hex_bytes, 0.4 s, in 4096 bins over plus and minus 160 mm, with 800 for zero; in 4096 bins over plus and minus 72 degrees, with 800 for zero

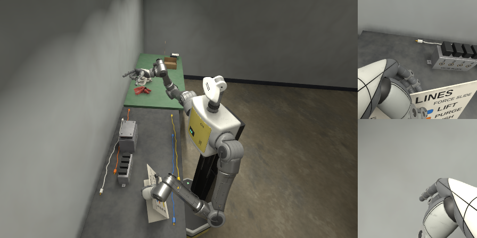R -271 638 1112, -61 31 -73, -78 -4 63, 74, tips 9 -10 133, 17 112 134, 7 47 80, -11 44 72. L -61 1072 571, 17 71 68, 88 -43 22, 29, tips 15 -29 133, 25 -74 135, 6 -74 135, -11 -76 131. Base. Camera 2108, 7 65 75, 99 -10 0

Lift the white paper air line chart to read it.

8008008008008008004A0800800800800800800800800800800800800800800800800800800D2380184282980881681380082F80B801852800800800800
